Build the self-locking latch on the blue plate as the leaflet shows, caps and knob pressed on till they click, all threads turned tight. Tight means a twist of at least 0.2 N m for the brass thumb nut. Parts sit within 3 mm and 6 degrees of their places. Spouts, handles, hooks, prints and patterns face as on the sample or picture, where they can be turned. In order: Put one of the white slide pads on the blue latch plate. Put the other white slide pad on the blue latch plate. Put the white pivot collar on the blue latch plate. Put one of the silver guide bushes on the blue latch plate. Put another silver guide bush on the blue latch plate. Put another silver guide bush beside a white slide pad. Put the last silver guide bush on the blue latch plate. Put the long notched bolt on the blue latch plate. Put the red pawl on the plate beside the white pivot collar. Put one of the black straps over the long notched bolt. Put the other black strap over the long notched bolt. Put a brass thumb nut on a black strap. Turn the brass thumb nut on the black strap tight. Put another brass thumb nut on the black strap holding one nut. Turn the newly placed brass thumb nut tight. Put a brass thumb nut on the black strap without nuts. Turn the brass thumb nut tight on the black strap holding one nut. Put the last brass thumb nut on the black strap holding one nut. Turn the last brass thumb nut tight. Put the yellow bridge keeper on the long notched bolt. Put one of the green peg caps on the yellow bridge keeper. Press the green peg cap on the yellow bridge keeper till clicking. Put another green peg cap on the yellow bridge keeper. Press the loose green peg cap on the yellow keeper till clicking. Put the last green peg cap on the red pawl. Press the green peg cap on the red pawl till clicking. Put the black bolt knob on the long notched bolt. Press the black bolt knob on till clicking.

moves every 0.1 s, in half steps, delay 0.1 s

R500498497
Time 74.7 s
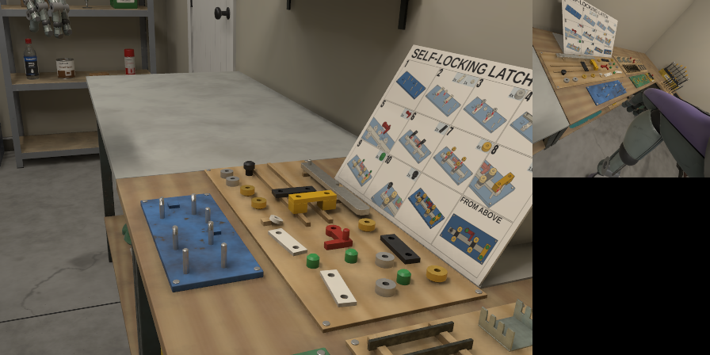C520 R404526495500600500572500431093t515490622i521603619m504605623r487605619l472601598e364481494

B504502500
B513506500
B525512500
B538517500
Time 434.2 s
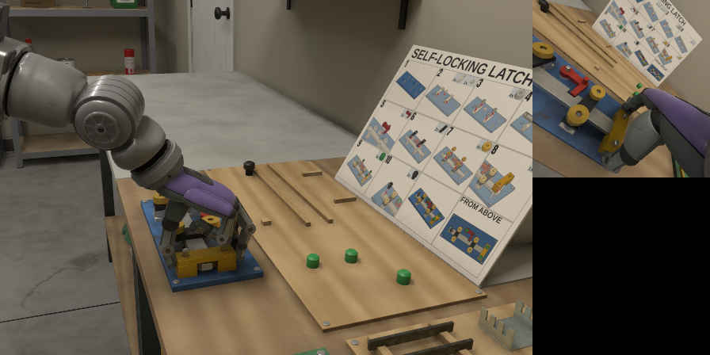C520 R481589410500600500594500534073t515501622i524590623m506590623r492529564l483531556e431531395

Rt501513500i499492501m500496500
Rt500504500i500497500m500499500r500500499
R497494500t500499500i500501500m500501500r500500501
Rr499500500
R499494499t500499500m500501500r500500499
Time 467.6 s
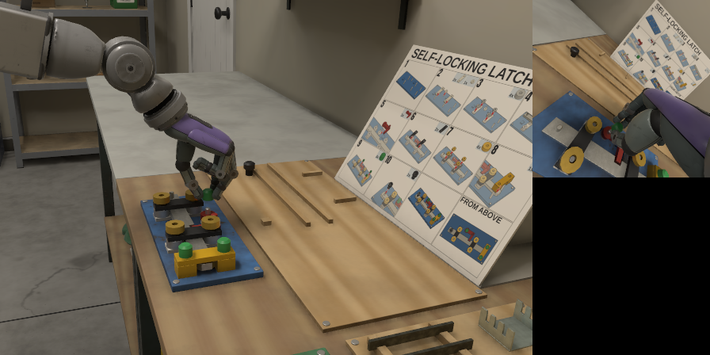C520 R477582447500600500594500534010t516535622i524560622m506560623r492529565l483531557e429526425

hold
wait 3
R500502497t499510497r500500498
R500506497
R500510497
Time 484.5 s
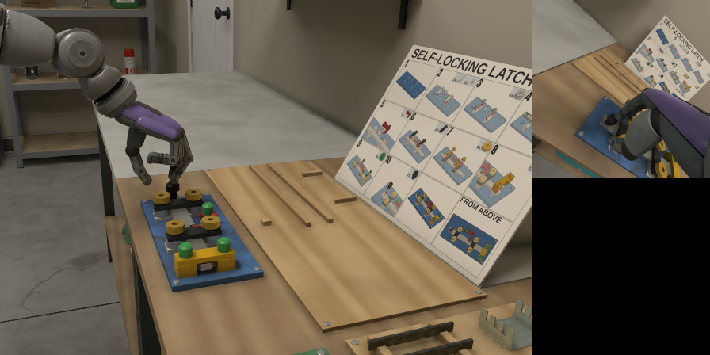C520 R457580458500600500594500534027t515526622i524569623m507569623r491531579l482532570e410523433

R499488499
R499474499t500498500i500502500m500502500
R500452500t500494500i500506500m500506500
R501432499t500491500i500509500m500509500
R506406500t501489500i500511500m500511500
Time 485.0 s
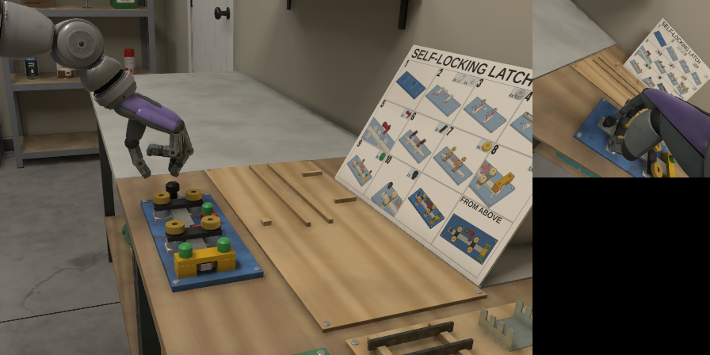C520 R457575458500600500594500534031t514525622i524571623m507571623r491531579l482532570e410519433

R507392501t501489500i500511500m500511500
R509396503t500488500i500511500m500511500
R507414501t500488500i500511500m500511500
R506438500t500488500i500511499m500511500
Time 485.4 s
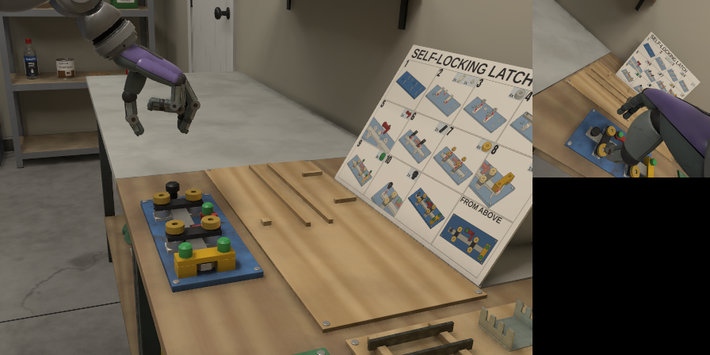C520 R458554459500600500594500534061t515510622i524586623m507586623r491531579l482532570e411501433

R503460500t500488500i500511498m500511500
R501480499t500488500i500510497m500511500
Rt500489500i500509497m499511500
Ri500506498
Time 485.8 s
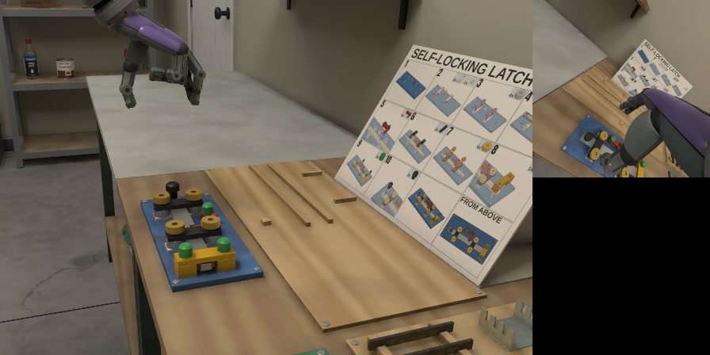C520 R459547459500600500594500534085t515497622i524597621m507598623r491531579l482532570e412497433

hold
Rm500501500
R499498499
hold
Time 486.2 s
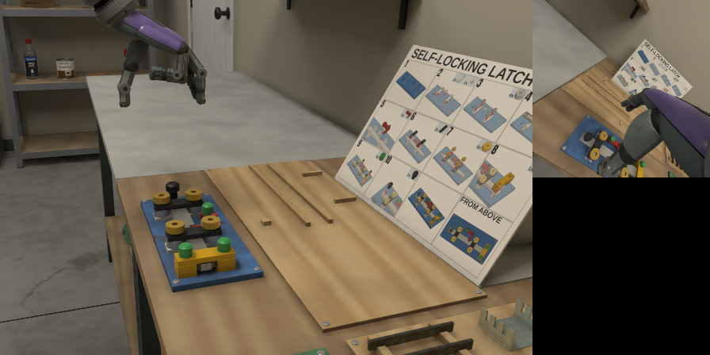C520 R459547459500600500594500534093t515490622i524603619m506605623r491531579l482532570e412497433

hold
hold
hold
hold
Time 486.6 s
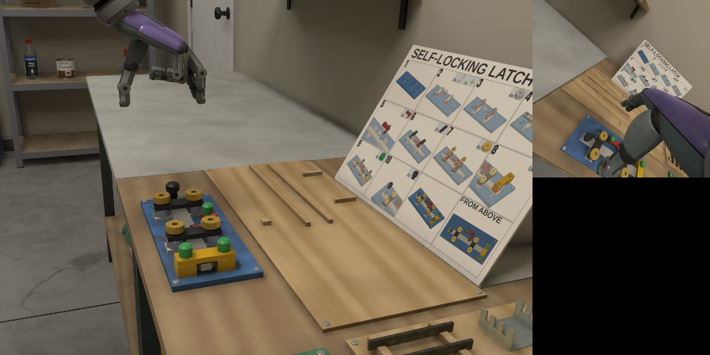C520 R459547459500600500594500534093t515490622i524603619m506605623r491531579l482532570e412497433

hold
hold
hold
hold
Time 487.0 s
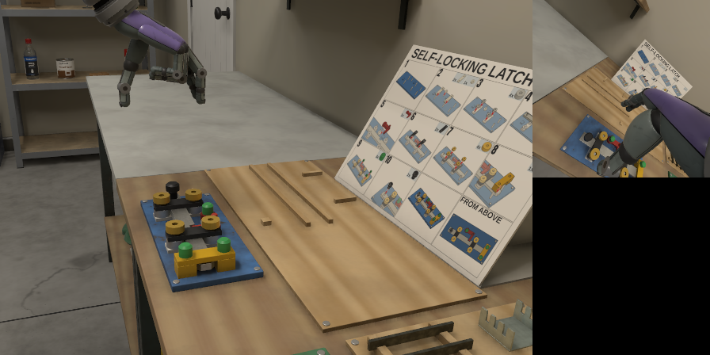C520 R459547459500600500594500534093t515490622i524603619m506605623r491531579l482532570e412497433

done
